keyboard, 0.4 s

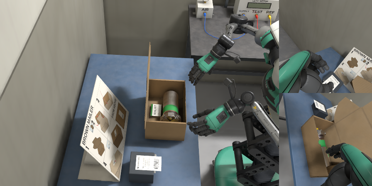R 325 1227 1313, -12 98 16, -77 1 -64, 96, tips 15 -12 123, 21 106 124, 4 106 125, -12 107 122, -28 104 102. L 216 1061 891, -68 63 38, 49 0 87, 31, tips 15 -24 124, 21 -70 125, 4 -70 126, -12 -71 122, -27 -73 109. Base. Camera 1433, 0 71 70, 100 -1 0

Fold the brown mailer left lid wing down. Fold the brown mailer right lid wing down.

R> a18 r13 w14 k3 e3 l1 x2 thumb 0 7 1 index 0 -7 1 middle 0 -5 0 ring 0 -4 -1 little 0 -3 1 L> a17 f4 w6 k1 e5 z2 index 0 -1 0 middle 0 -1 0 little 0 -1 0
